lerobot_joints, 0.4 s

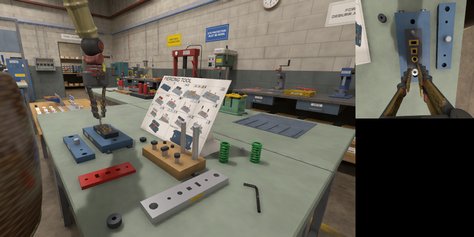R joints -22 15 55 83 -1 27 -52, 510 190 985, 1 0 -100, -96 27 -1, 17. Torso joints 428. Base. Camera 58 -518 1178, 81 53 -26, 55 -83 2
{"j1.pos": -21.6, "j2.pos": 15.0, "j3.pos": 54.8, "j4.pos": 82.8, "j5.pos": -0.7, "j6.pos": 26.8, "j7.pos": -51.8, "grip.pos": 13, "t1.pos": 428.1, "forward.pos": 0.0, "left.pos": 0.0, "turn_left.pos": 0.0}

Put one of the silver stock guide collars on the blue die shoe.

{"j1.pos": -21.6, "j2.pos": 15.6, "j3.pos": 55.0, "j4.pos": 82.5, "j5.pos": -0.6, "j6.pos": 26.4, "j7.pos": -51.9, "grip.pos": 7, "t1.pos": 428.1, "forward.pos": 0.0, "left.pos": 0.0, "turn_left.pos": 0.0}
